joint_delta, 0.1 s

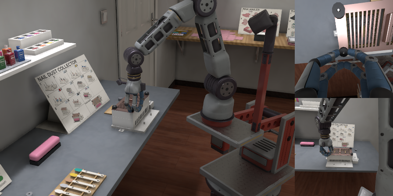R joints 17 14 116 0 50 134, 748 -131 896, -1 0 -100, -88 -48 1, 16, tips 17 -16 146, 18 16 146, -18 5 142, -18 -5 142. Torso joints 276. Base. Camera 1489 954 1530, -55 -73 -40, -80 60 0

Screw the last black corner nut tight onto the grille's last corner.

R499501498501501545485t501528485i501461477m500473482r500526482 B500500500
